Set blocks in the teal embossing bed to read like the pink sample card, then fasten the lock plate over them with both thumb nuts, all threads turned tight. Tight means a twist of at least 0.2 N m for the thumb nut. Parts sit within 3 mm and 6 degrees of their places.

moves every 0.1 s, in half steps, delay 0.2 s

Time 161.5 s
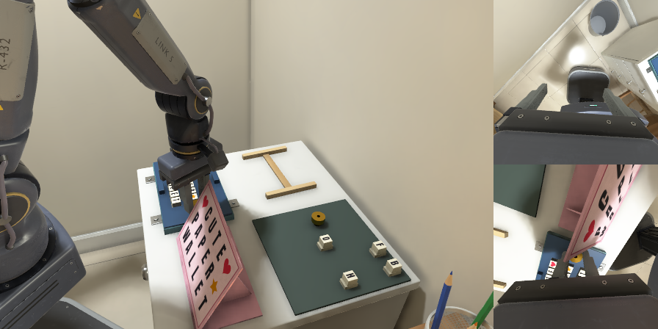C535 R477617377500600500427500431026e454494339 L369570446500600500589500455110e309489401

R498498500
hold
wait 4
R498498500491506492500
R500498500483514482500
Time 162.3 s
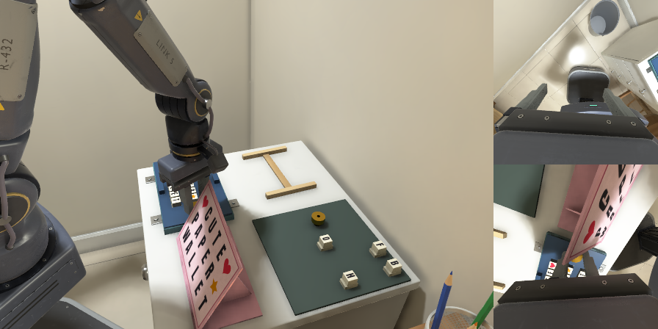C535 R477618377500600500427500431026e455494339 L369570446500600500589500455110e309489401

R500498500482524476500
R500498500485536473500
R500498500493552474500
R500498500503568476500
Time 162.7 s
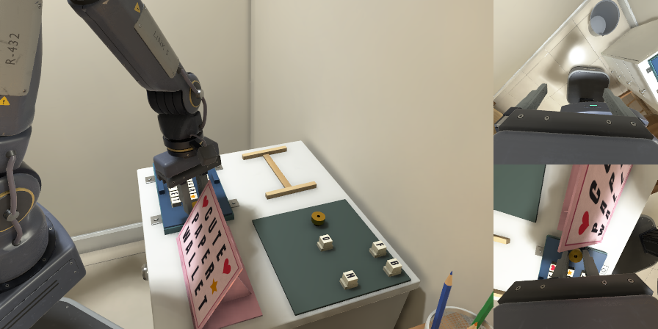C535 R477618377510599490421502438026e453494344 L369570446500600500589500455110e309489401

R500500500513592476500
R500500500521606476500
R500500500525614474500
R500500500525616474500
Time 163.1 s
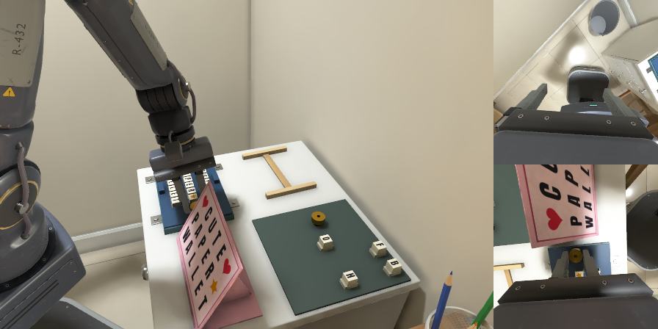C535 R477618377519596481403516483027e450494352 L369570446500600500589500455110e309489401

R500500500525616476500
R500500500525616476500
R500500500525618476500
R500500500525618476500
